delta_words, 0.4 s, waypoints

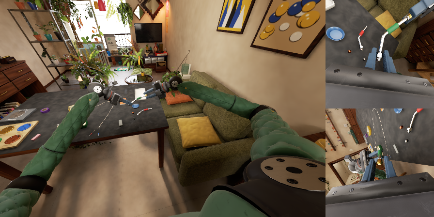R -108 390 625, -90 44 5, 44 90 -8, 24. L -226 439 600, 73 63 27, 55 -30 -78, 18. Camera 600, 0 63 78, 100 0 0

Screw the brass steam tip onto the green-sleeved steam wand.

R down 1 tipaway 15 ccw 8 tipright 1 L left 1 tipaway 0 close 18
